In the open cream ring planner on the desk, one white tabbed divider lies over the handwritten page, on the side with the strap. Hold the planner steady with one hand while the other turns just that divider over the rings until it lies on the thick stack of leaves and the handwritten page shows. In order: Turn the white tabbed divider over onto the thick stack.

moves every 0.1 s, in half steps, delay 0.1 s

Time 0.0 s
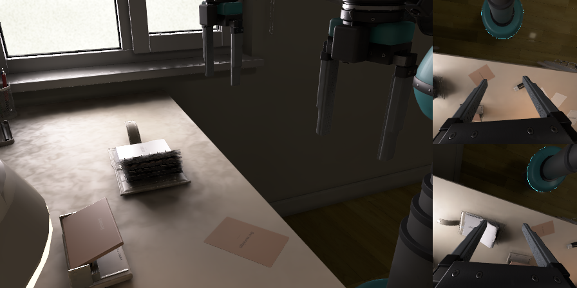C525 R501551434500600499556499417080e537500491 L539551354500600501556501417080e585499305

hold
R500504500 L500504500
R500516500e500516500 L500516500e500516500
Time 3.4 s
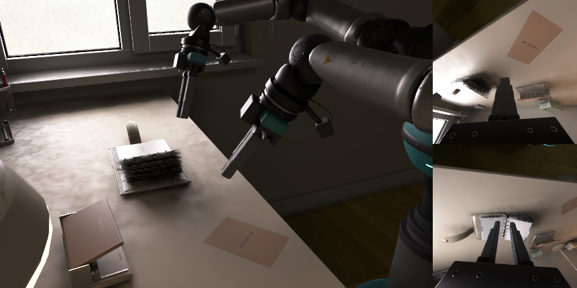C525 R476580457478589460538470413021e554520499 L499580389447583516492513401000e568532324

R464514529481510508500 L444512552500526526500
R463516527483510508500 L446512551500524526500e485522527
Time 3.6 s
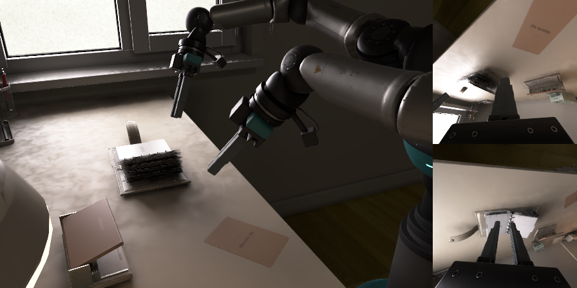C525 R472581461474585454535464414021e554522500 L493581395441578521481512403000e566535327

R463518524483510508500e493512498 L447514549500524526500e487524528
R464522519482510506500e485524497 L449518548501526524500e490530529
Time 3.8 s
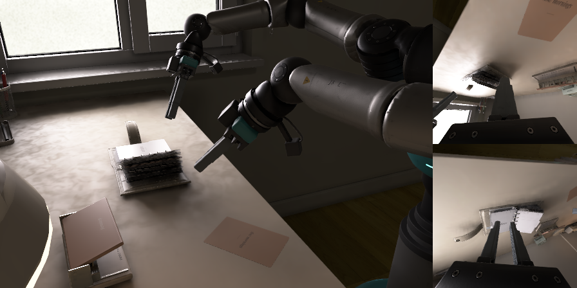C525 R468583464469581450533460415021e553524500 L487583400436572527471509405000e565537330

R467526513484508505500 L455520540500522523500
R472526504487506506500 L462522535501520520500
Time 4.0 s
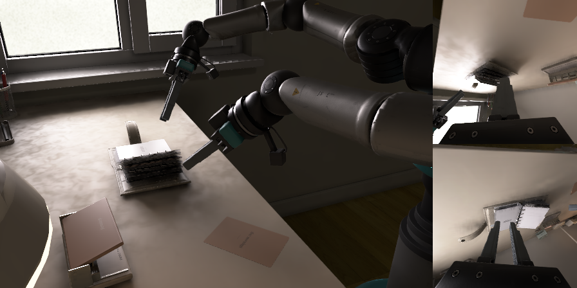C525 R464585466465577446531455416021e551526499 L481585405432566533461506408000e564541334

R484520500491506505500 L473520524500514516500
R492516496492506503500 L482516512500510510500
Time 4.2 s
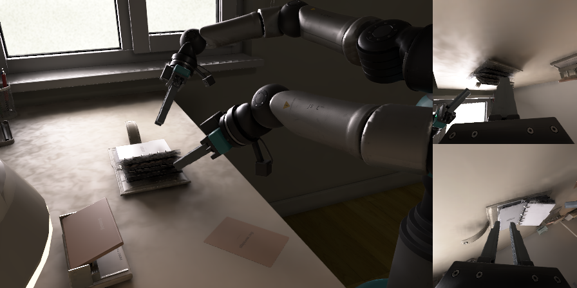C525 R461588467463573442530451418021e549529499 L477587410430561538454502411000e563544337

R495508497 L492508506501506504500
L498502501
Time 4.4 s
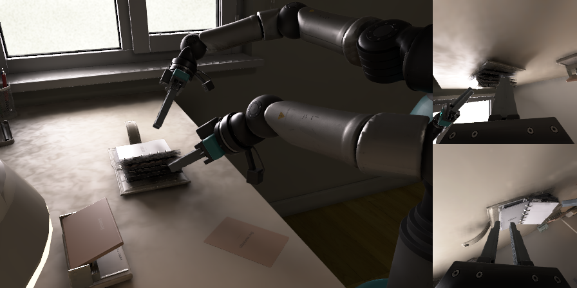C525 R460590467460571441529449419021e549530499 L475589411430558541450500413000e562546338

hold
hold
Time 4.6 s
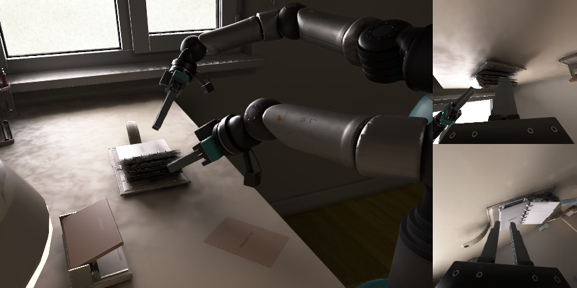C525 R460590466460570441528448419021e549530499 L475589411430557542449500414000e562546338

R500508497 L482514504500498500500
R501516494499498498500 L468526508500496500500
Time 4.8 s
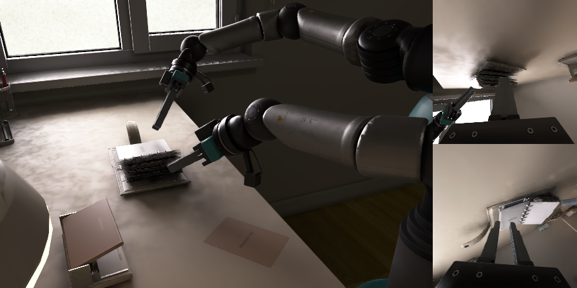C525 R460590466460570441528449419021e549530499 L474589411429557541449500414000e563546338

R499522493 L460530511
R501520494 L463528509500498500500
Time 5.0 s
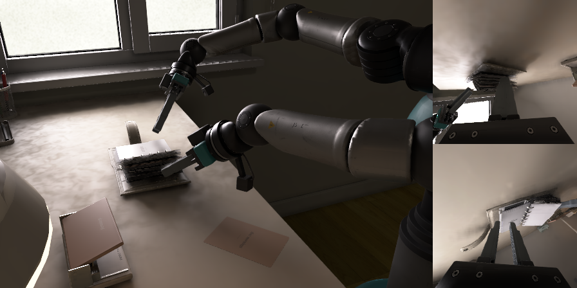C525 R460592466461570440529448420021e548531498 L470593412429558540451500413000e562548342

R502516493497500500500 L478524505500498500500
R504514492 L491518502
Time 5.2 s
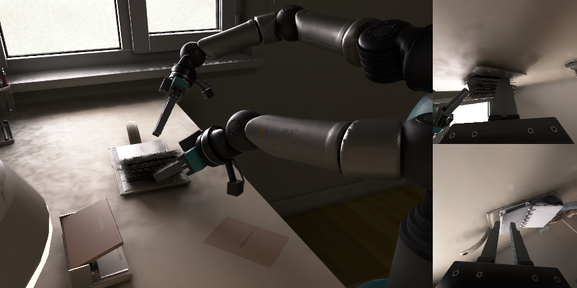C525 R460594465461570440529448420021e548532498 L466596413429558540451500413000e561550347

R503508490500500500500 L499514498
R503504490 L503512500
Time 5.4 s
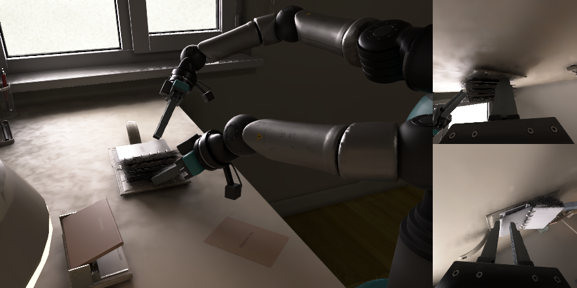C525 R460596464461570440529447420021e547532498 L466598413429558540451500413000e561551349

R502500493
R502498493
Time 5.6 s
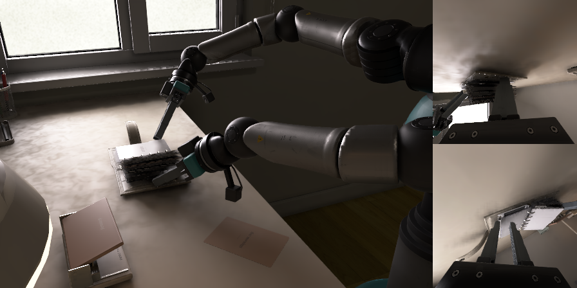C525 R461596463461570440529447420021e547532498 L466599413429557540451500413000e561552349

R502496493
R502494496
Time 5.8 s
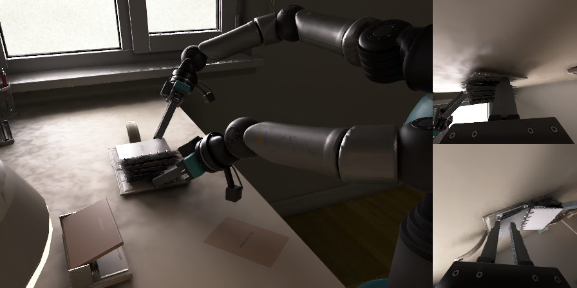C525 R461595462461570440529447420021e548532498 L466599413428557540451500413000e561552349

R500490500
R500484500
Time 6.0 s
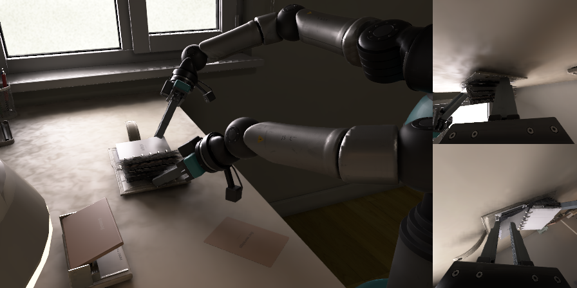C525 R461595462461570440529447420021e548531498 L466599413428557540451500413000e561552349

R500478500
R500474500
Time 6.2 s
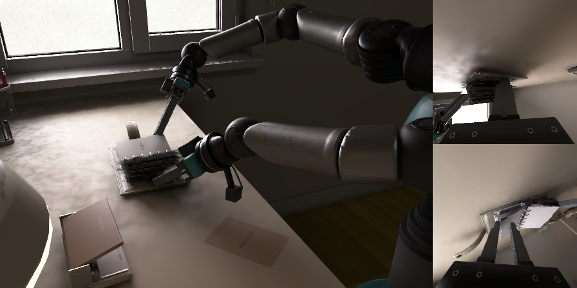C525 R461593462461570440529447420021e548531499 L466599413428557540451500413000e561552349

R500472497
R501476494
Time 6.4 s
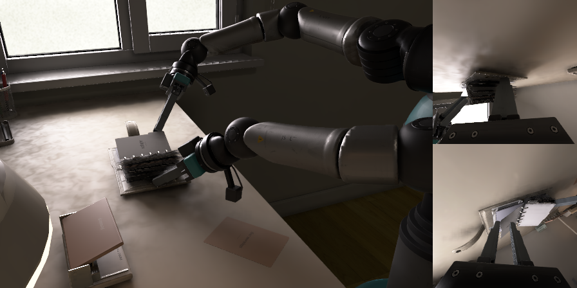C525 R461590462461570440529447420021e549530499 L466599413428557540451500413000e561552349

R501484494
hold
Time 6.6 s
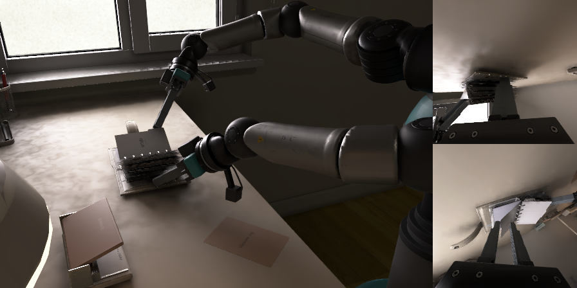C525 R461587461461570440529447420021e550529499 L466599413428557540451500413000e561552349

hold
hold
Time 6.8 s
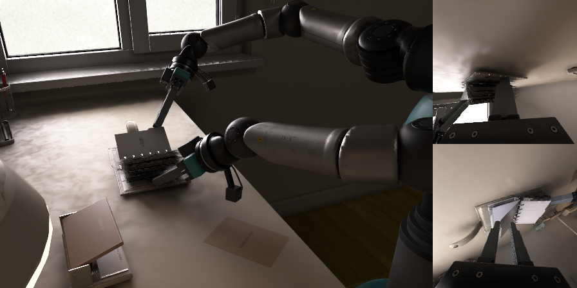C525 R461587461461570440529447420021e550529499 L466599413428557540451500413000e561552349

R501486494504500502500
R504472486510502503496
